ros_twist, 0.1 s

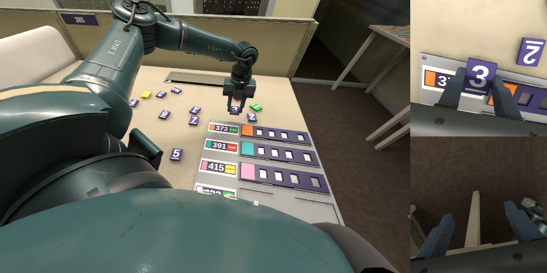R 551 -296 111, 0 -1 -100, -85 -53 0, 72. L 525 282 77, 1 0 -100, 53 -85 1, 37. Base. Head 42 49. Camera 87 52 462, 48 44 -76, 67 -74 0

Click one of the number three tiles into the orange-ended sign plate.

right_twist: {linear: {x: 0.000, y: 0.000, z: 0.000}, angular: {x: 0.00, y: 0.00, z: 0.00}}
right_gripper: {position: 0.072}
left_twist: {linear: {x: 0.021, y: -0.216, z: 0.002}, angular: {x: 0.00, y: 0.00, z: 0.00}}
left_gripper: {position: 0.000}
cmd_vel: {linear: {x: 0.000, y: 0.000}, angular: {z: 0.00}}
head: {pan: 0.00, tilt: 0.00}
